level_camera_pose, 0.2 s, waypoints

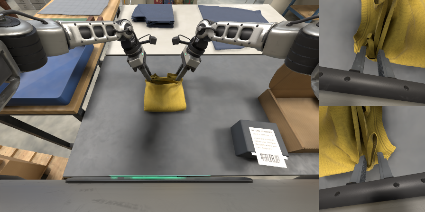R 89 426 430, -38 92 -13, 0 14 99, 24. L -51 425 431, 38 92 -12, 0 -14 -99, 25. Base. Head 0 58. Camera 467, 0 85 53, 100 0 0
R522606358462592487500514599024 L487606358538592488500486401025 B500500500 E500500

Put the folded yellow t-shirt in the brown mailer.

R522606360462592487500514599026 L487606360538592487500486401026 E500499
